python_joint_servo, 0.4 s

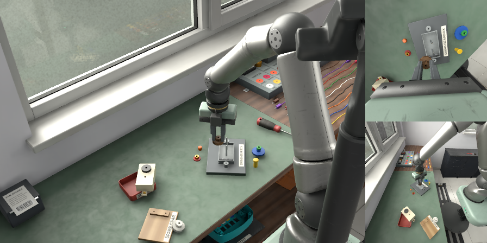R joints 27 27 15 112 -11 42 49, 492 -120 113, 0 0 -100, -81 -58 1, 18. Torso joints 404. Base. Camera -283 645 1026, 62 -49 -61, -66 -75 -6
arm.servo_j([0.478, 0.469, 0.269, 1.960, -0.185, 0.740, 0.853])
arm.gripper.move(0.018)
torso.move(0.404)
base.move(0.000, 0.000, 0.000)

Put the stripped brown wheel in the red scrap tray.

arm.servo_j([0.318, 0.480, 0.237, 1.917, -0.158, 0.764, 1.262])
arm.gripper.move(0.012)
torso.move(0.403)
